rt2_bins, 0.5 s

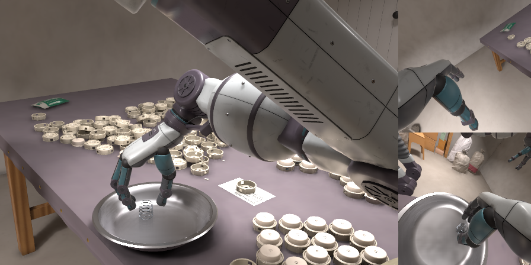R 321 -454 749, 1 -1 -100, 49 87 0, 43, tips 22 26 153, 30 89 154, 6 90 155. L 775 -37 947, 0 0 -100, -100 0 0, 119, tips 21 14 152, 30 -130 154, 6 -130 154. Camera -332 -60 1176, 73 -60 -34, -63 -78 2

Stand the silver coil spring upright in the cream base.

0 128 128 122 128 128 128 206 128 137 128 128 119 128 128 119 128 128 128 128 128 128 128 0 128 128 128 128 128 128 128 128 128
